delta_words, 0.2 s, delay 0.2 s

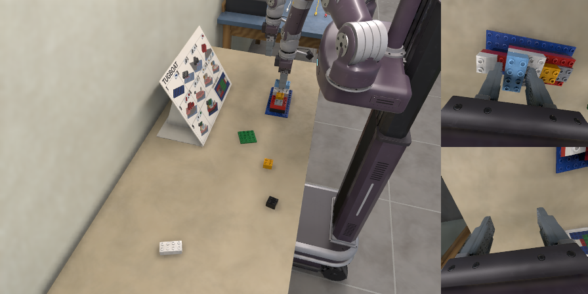R 239 822 1449, 0 100 -1, -27 -1 -96, 72. L 281 869 1258, 1 100 -1, -25 -1 -97, 40. Base. Camera 954, 1 71 71, 100 -2 0

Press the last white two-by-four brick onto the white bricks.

R right 0 tipaway 0 L left 17 up 30 near 35 cw 3 open 40 B500500500
